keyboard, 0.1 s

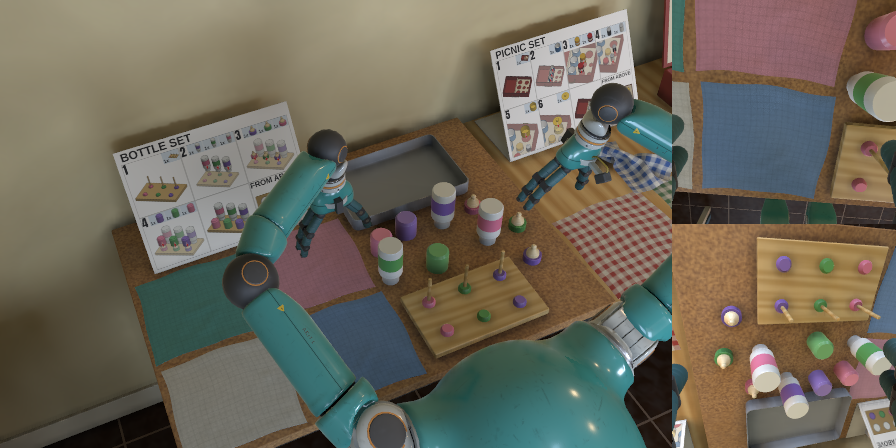R 371 1102 1097, -28 96 5, -85 -22 -48, 126, tips 0 -75 146, 12 74 147, -12 74 147. L -69 1174 1069, 0 100 0, 90 0 43, 126, tips 0 75 145, 12 -74 147, -12 -74 147. Base. Camera 1405, -4 73 68, 100 6 0

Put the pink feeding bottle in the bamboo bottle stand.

R> d4 f5 w12 q2 j1
